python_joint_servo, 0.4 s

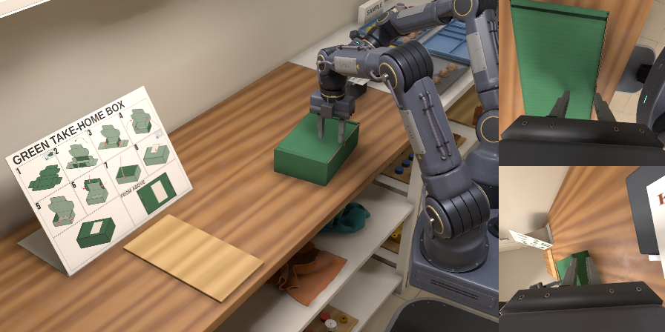R joints 13 29 -15 82 47 68 -25, 562 -275 128, 38 71 -59, -20 -56 -80, 16. L joints -37 38 -8 84 -12 70 -51, 460 1 103, -2 -1 -100, -100 -6 2, 46. Torso joints 392. Base. Camera -158 1454 1065, 43 -71 -56, -86 -51 -1
right.servo_j([0.219, 0.501, -0.269, 1.435, 0.828, 1.189, -0.434])
right.gripper.move(0.016)
left.servo_j([-0.644, 0.662, -0.139, 1.458, -0.207, 1.225, -0.890])
left.gripper.move(0.046)
torso.move(0.392)
base.move(0.000, 0.000, 0.000)

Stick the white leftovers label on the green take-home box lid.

right.servo_j([0.406, 0.386, -0.349, 1.508, 0.937, 1.227, -0.340])
right.gripper.move(0.023)
left.servo_j([-0.541, 0.727, -0.069, 1.135, -0.090, 1.337, -1.001])
left.gripper.move(0.030)
